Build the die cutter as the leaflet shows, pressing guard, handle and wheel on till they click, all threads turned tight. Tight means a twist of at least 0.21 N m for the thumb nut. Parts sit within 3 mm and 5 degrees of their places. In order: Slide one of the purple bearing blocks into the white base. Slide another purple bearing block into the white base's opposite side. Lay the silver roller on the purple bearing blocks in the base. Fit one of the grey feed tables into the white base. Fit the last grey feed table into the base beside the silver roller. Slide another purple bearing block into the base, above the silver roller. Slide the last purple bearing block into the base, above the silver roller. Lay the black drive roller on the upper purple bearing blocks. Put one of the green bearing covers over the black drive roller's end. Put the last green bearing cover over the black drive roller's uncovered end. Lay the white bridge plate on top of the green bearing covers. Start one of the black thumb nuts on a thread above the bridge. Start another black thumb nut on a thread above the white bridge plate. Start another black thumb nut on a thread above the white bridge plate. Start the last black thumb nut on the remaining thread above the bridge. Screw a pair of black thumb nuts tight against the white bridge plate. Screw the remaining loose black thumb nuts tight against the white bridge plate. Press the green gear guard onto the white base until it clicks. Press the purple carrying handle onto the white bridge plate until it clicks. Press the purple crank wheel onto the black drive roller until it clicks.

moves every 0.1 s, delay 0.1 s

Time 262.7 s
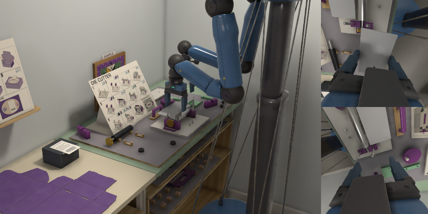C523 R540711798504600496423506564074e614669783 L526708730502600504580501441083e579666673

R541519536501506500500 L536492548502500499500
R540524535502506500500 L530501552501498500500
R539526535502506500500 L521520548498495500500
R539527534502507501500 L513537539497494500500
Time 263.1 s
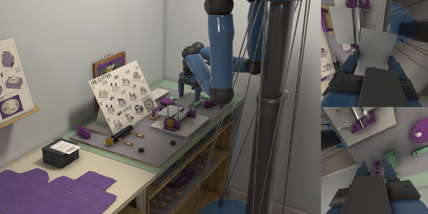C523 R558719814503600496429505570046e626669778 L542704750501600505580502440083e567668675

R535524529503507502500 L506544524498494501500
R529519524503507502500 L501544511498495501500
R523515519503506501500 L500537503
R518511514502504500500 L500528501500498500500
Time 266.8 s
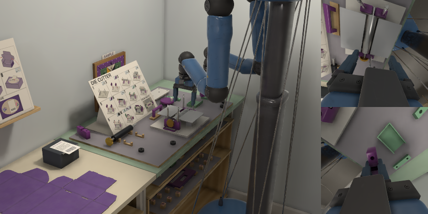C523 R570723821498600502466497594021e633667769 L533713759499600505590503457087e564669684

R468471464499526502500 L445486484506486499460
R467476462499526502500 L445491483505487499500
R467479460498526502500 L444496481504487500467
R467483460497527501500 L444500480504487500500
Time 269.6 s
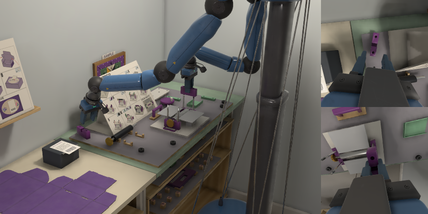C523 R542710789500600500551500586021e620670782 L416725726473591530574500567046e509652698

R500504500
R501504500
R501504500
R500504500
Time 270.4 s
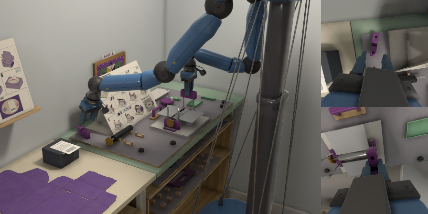C523 R542714789500600500551500586021e621669782 L416725726473591530574500567046e509652698

R500505500
R501504500
hold
hold
R502502499
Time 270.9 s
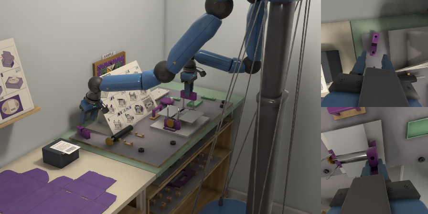C523 R542716789500600500551500586021e621669782 L416725726473591530574500567046e509652698

R503502498
R501501501
R499499503
R498499500
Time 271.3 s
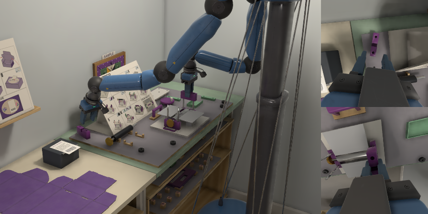C523 R543716789500600500551500586021e622669782 L416726726473591530574500567046e509652698

R499499497
R501499499
R503499501
R500499501
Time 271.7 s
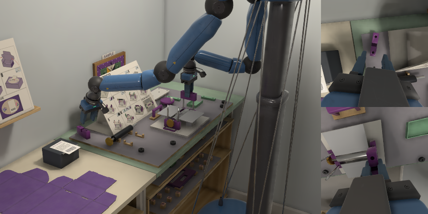C523 R543716788500600500551500586021e621669782 L416725726473591530574500567046e509652698

R496499500
R498500500
R500500500
R501500500
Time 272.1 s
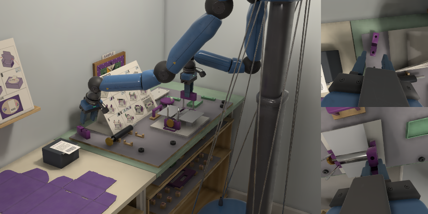C523 R542716789501600500551500586021e621669782 L416725726473591530574500567046e509652698

hold
hold
hold
R501506500
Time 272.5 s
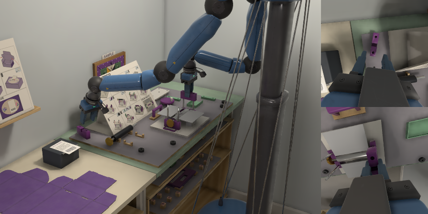C523 R542717789500600500551500586021e621669782 L416725726473591530574500567046e509652698

R501513500
R500519500
R500521500
R501520500
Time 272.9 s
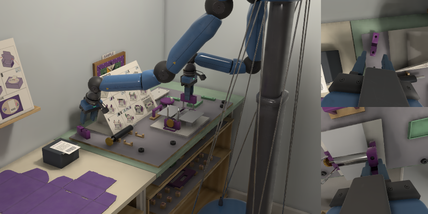C523 R543722789500600500551500586021e622669782 L416725726473591530574500567046e509652698

R501517500500500500517
R501513500
R500510500
R500505500
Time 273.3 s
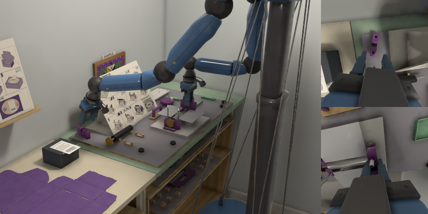C523 R543730789500600500551500586021e622669782 L416725726473591530574500567046e509652698

hold
R500500500
hold
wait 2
R500483500
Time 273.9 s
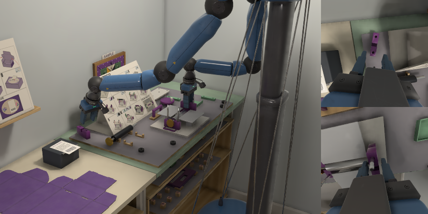C523 R543731789500600500551500586038e622669782 L416725726473591530574500567046e509652698

R499467502
R495458510497498502500
R489458522495498504500
R483476538498500502500
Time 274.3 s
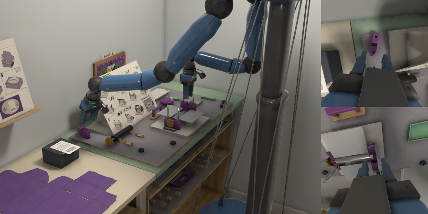C523 R541717792498600497550504587038e621669782 L416725726473591530574500567046e509652698

R480498548501502499500
R482515546502502498500
R486524538503502498500
R491524527503501498500
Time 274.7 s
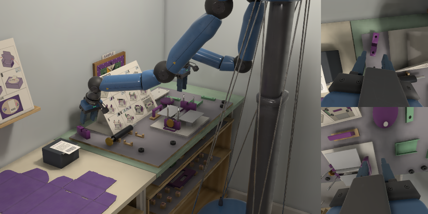C523 R533717811498600497551503586038e610669785 L416725726473591530574500567046e509652698

R494518518
R498510509502500500500
R500503503
hold
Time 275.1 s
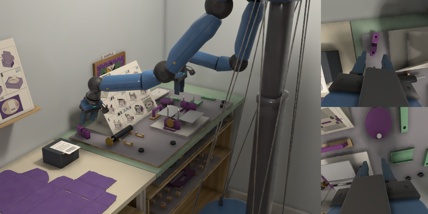C523 R531724818500600500552500585038e605669788 L416725726473591530574500567046e509652698

hold
hold
hold
R500502499 L500502500
R500508499e499508500 L500507500e501508500
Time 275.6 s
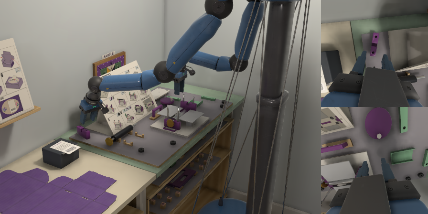C523 R531724818500600500552500585038e605669787 L416725726473591530574500567046e509652698

R500513500e499514500 L501512500e502515500
R500512500e499514500 L501513500e502515500
R500506500e499507500 L499506500e500508500
hold
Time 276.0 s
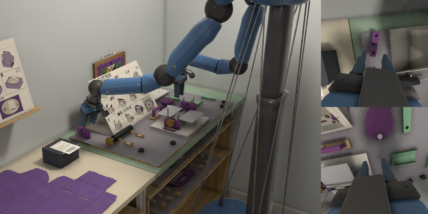C523 R531729818500600500552500585038e605673787 L416730726473591530574500567046e509657698

hold
hold
hold
L499509500500499500500
